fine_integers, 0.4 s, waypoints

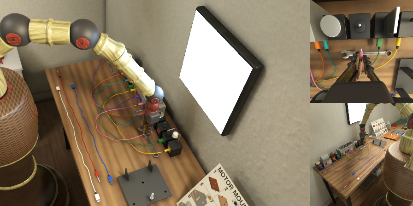R 691 -260 61, 0 0 -100, 1 -100 0, 10. Base. Camera 199 -1050 1290, 37 57 -73, 90 -42 12
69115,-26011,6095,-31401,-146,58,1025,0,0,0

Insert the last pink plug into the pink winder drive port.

70058,-25941,5316,-31422,-59,-82,22,-2,0,1
